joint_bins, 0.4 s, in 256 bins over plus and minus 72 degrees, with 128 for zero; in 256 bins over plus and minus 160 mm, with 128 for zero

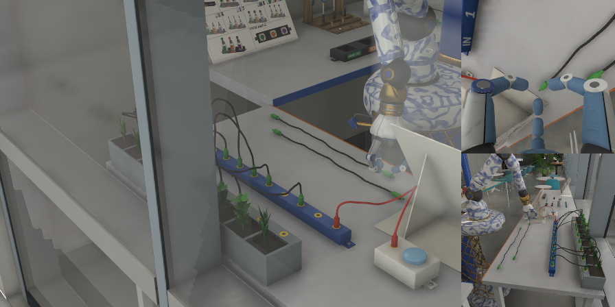R joints -4 36 34 128 104 -20 98, 406 229 74, 22 12 -97, -97 -8 -23, 35, tips 0 -25 132, 23 13 132, -22 13 133. Torso joints 577. Base. Camera 1644 1354 1013, -50 -73 -47, -81 59 -5

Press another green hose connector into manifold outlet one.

129 142 133 119 145 116 116 63 128 128 128 128 128 128 128 128 128 128 128 128 128
